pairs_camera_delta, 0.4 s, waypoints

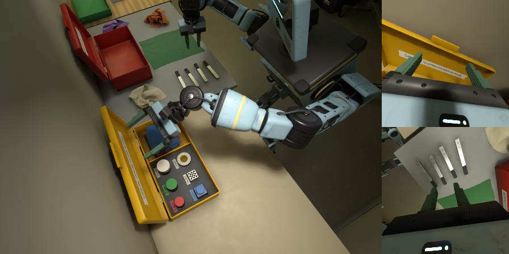R 11 -390 959, 6 49 87, -98 21 -5, 40. L -160 39 628, -80 59 13, -54 -79 29, 108. Base. Camera 1651, -5 -49 -87

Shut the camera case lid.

R: position x=+0 y=+0 z=+0 | L: position x=-25 y=+17 z=-18 rotation rx=-10.3 ry=+1.5 rz=+5.1 | base forward=+0 left=+0 turn_left=+0.0
